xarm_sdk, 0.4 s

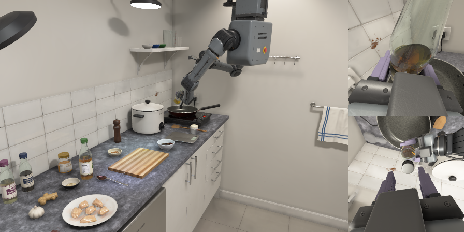R 489 -42 415, 55 0 -84, -49 81 -32, 52. L 601 -39 247, 77 -64 -8, -61 -69 -40, 60. Base. Camera -827 1715 708, 62 -73 -28, -76 -65 1
right.set_servo_cartesian([489.3, -42.2, 414.6, -158.8, 26.3, -139.1])
right.set_gripper_position(468)
left.set_servo_cartesian([601.5, -38.6, 247.1, -101.2, -66.2, -119.5])
left.set_gripper_position(546)
base.move(0.0, 0.0, 0.0)

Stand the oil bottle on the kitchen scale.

right.set_servo_cartesian([489.4, -42.0, 414.9, -158.9, 26.3, -139.1])
left.set_servo_cartesian([607.9, -49.5, 248.3, -100.6, -65.1, -122.0])
left.set_gripper_position(457)
base.move(-0.1, 0.2, 0.0)
